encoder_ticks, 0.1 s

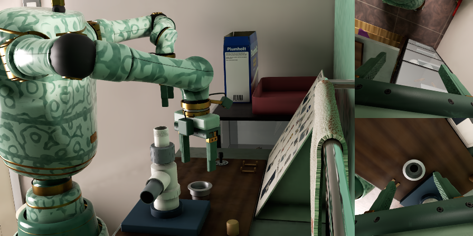R joints 111 51 -114 100 -111 87 -29, 510 -289 108, -1 1 -100, 76 -65 -1, 78. L joints 105 53 -96 135 122 -104 115, 364 192 153, 0 0 -100, 0 100 0, 110. Torso joints 270. Base. Camera 634 -1375 514, -15 95 -26, 99 14 -6
3314,2634,747,3180,789,3042,1720,78,3243,2648,950,3587,3441,866,3356,110,270,0,0,2048

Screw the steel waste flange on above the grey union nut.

3291,2627,738,3176,782,3005,1622,78,3243,2649,950,3588,3441,866,3355,110,270,0,0,2048
